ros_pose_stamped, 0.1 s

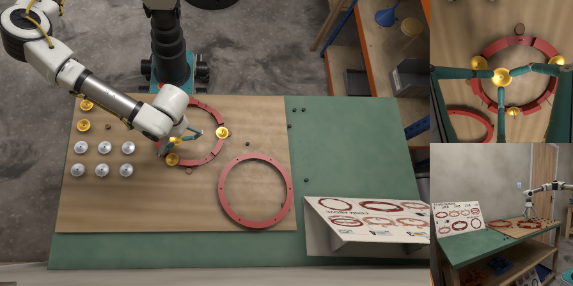R 552 74 50, -1 -1 -100, -87 49 0, 36, tips 0 -23 166, 22 12 167, -22 12 167. Base. Camera 898 151 1020, -33 5 -94, 0 100 6
pose: {position: {x: 0.5524, y: 0.0740, z: 0.0504}, orientation: {x: 0.504, y: -0.864, z: 0.003, w: 0.007}}
gripper: {position: 0.0358}
thumb: {thumb_x: 0.0000, thumb_y: -0.0231, thumb_z: 0.1659}
index: {index_x: 0.0219, index_y: 0.0119, index_z: 0.1669}
middle: {middle_x: -0.0219, middle_y: 0.0120, middle_z: 0.1668}
base: {forward: 0.0000, left: 0.0000, turn_left: 0.000}

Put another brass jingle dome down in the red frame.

pose: {position: {x: 0.5870, y: 0.1379, z: 0.0483}, orientation: {x: 0.504, y: -0.864, z: 0.002, w: 0.001}}
gripper: {position: 0.0209}
thumb: {thumb_x: 0.0000, thumb_y: -0.0216, thumb_z: 0.1658}
index: {index_x: 0.0170, index_y: 0.0107, index_z: 0.1650}
middle: {middle_x: -0.0175, middle_y: 0.0102, middle_z: 0.1653}
